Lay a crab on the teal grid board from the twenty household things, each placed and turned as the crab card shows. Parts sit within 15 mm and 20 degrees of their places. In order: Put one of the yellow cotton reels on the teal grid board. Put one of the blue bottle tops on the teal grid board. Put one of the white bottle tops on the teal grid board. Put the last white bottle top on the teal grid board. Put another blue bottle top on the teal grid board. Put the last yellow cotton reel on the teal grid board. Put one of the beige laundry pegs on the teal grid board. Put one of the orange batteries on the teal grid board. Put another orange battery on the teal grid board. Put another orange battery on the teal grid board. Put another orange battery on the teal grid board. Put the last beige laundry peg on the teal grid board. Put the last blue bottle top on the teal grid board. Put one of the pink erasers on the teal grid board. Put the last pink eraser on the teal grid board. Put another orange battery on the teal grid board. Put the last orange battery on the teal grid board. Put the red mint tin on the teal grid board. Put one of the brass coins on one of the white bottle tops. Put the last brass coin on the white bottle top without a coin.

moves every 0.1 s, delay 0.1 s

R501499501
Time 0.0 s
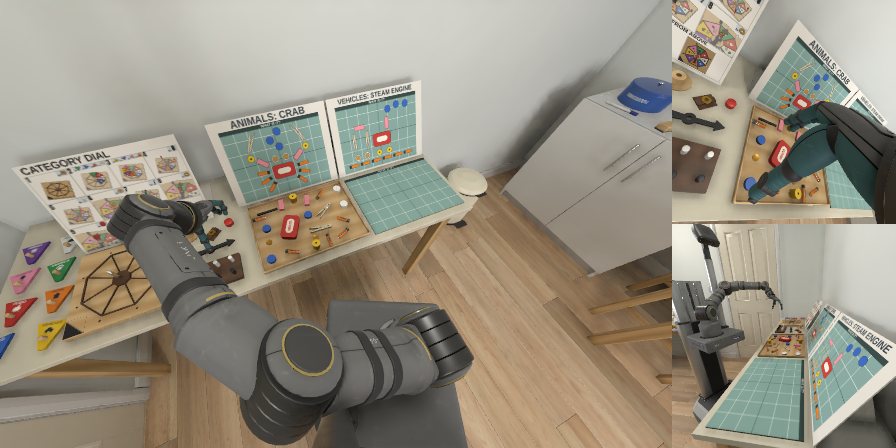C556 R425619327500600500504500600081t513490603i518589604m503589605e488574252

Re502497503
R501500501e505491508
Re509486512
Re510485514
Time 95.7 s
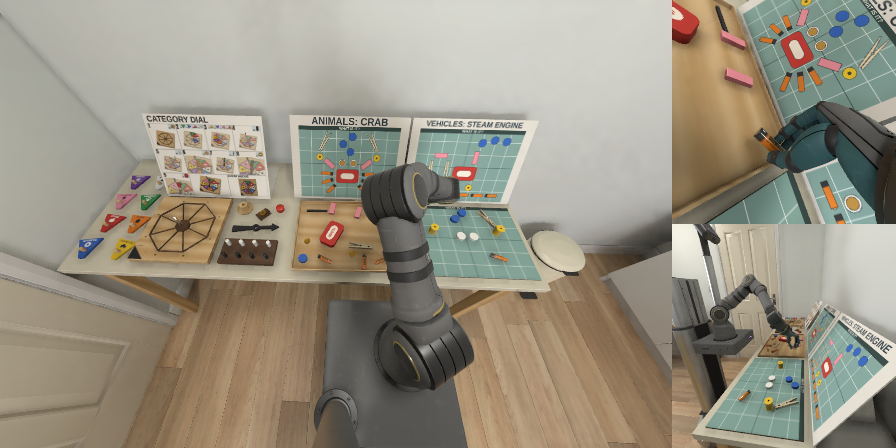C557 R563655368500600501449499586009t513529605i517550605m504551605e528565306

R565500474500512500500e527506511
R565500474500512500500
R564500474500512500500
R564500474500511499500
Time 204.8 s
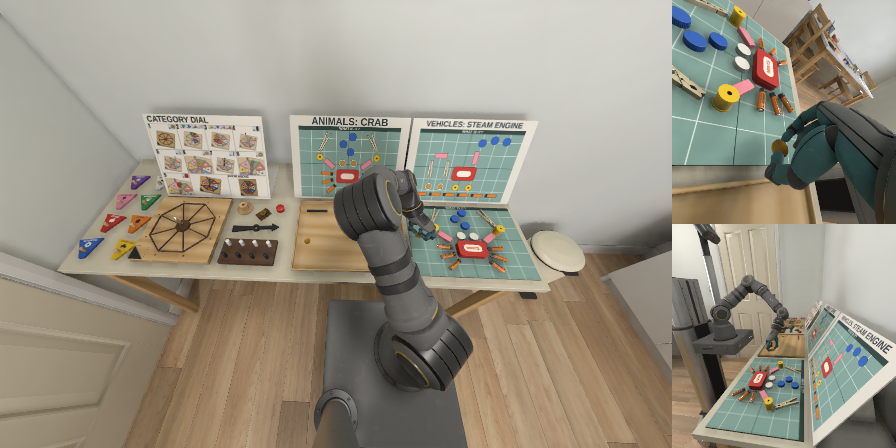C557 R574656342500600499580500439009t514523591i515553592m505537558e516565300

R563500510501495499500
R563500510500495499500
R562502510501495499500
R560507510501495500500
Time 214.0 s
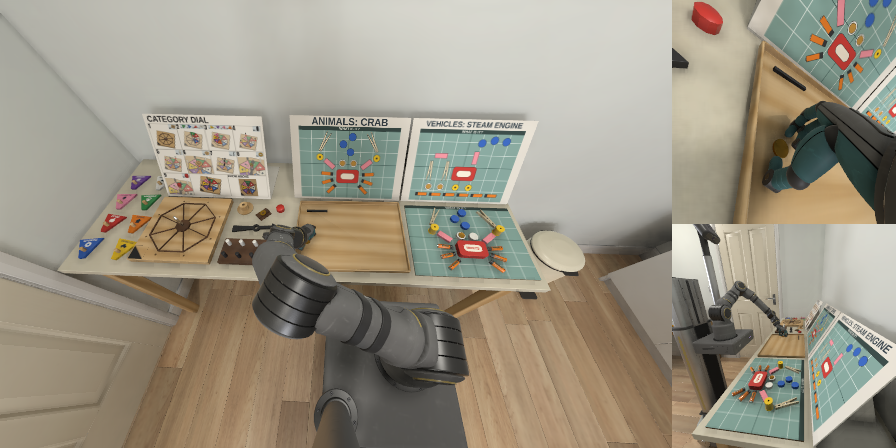C557 R478671345500600501552500586019t513518591i514561591m505537562e490570269

R501501500i501495501
Ri500496501
Ri500496501
Rt500502500i500495500
Rt501503500i501495500
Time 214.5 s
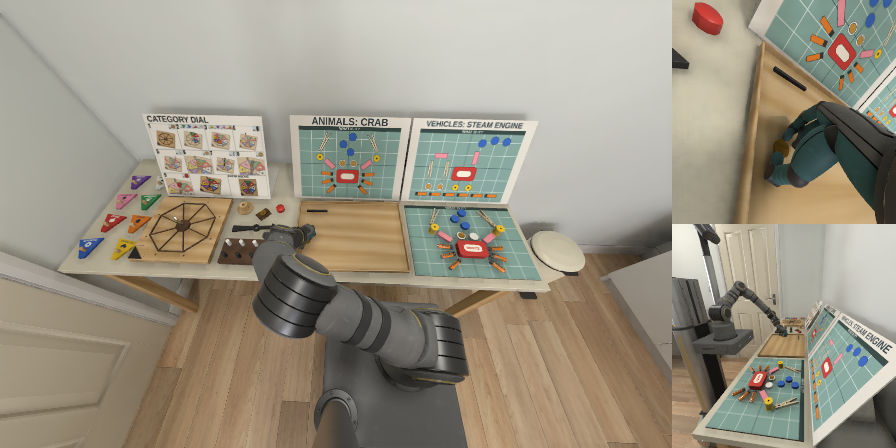C557 R478671345500600501551500586011t514523591i515555591m505537562e490570269

Rt500500499i500499500
Rt500501499i500498499m500500499
Rm500500497
R501500500t500503499
R501499500m500500497
R501497500m500500498
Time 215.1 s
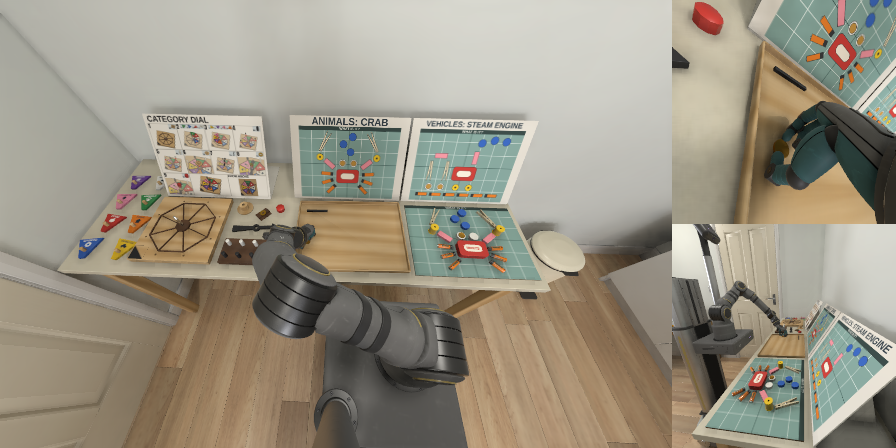C557 R478671345500600501551500586010t514523590i515553591m505537560e490570269

R501495500t500502499
R501492500
R501489500
R501484501
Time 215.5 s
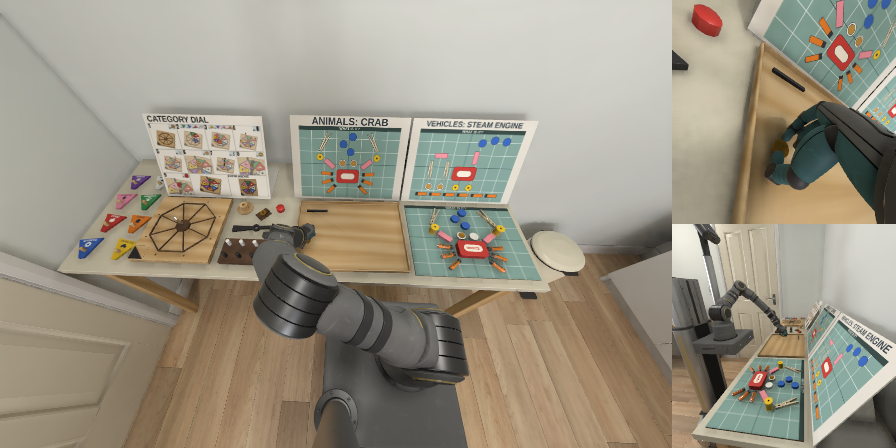C557 R478670345500600500551500586009t514524590i515554592m506537558e491569269

R504479501500501500500
R515473501500505500500
R529470501499509500500
R545475501499514500500
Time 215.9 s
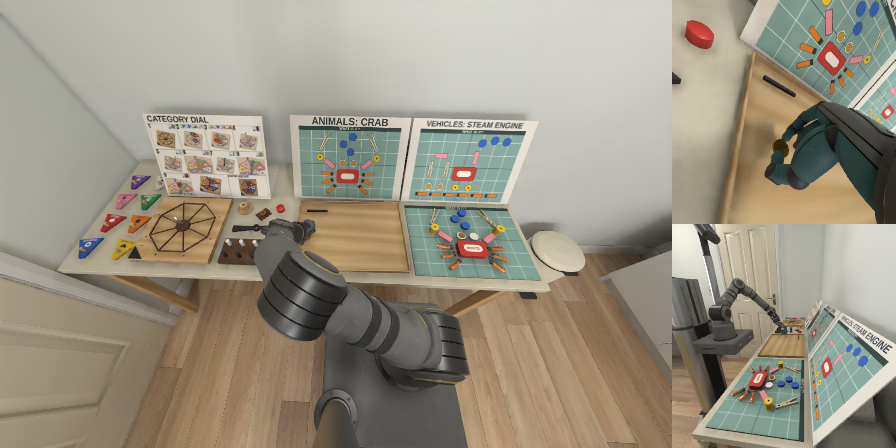C557 R479663345500600501553500585009t514524590i515554592m506537558e494565267

R557484502500517500500
R563493502500519499500
R565497502500520499500
R566499501500520499500
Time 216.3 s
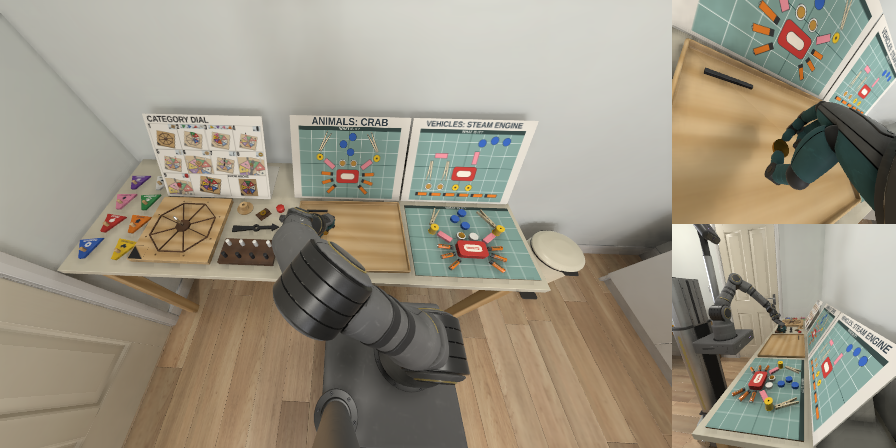C557 R497656345500600500568500574009t514524590i515554592m506537558e500558267

R567499501500520500500
R566499501500520500500
R565499502500520500500
R565500501500520499500
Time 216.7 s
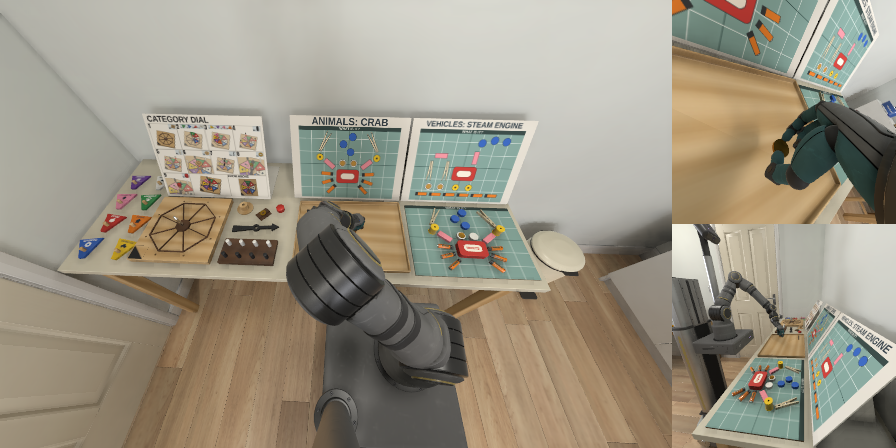C557 R520656346500600500584500555009t514524590i515554592m506537558e504556271

R566500501500520499500
R566500501499520500500
R566499502500520500500
R565499502500519500500
